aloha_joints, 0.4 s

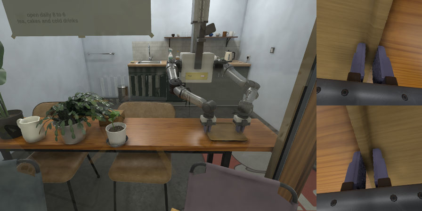R joints 74 3 -90 49 -101 79 -134, 639 -11 22, -1 2 -100, 0 100 2, 15. L joints 66 28 -75 66 70 -83 36, 636 214 21, 0 -2 -100, 0 100 -2, 15. Torso joints 262. Base. Camera 1612 -315 601, -92 -3 -38, -3 100 -1
[1.156, 0.490, -1.316, 1.150, 1.229, -1.456, 0.633, 0.16, 1.284, 0.056, -1.562, 0.853, -1.768, 1.371, -2.332, 0.16, 0.262, 0.000, 0.000, 0.000]

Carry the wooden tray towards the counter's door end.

[1.152, 0.484, -1.318, 1.143, 1.224, -1.454, 0.638, 0.00, 1.280, 0.052, -1.567, 0.848, -1.771, 1.369, -2.331, 0.00, 0.262, 0.000, 0.000, 0.000]
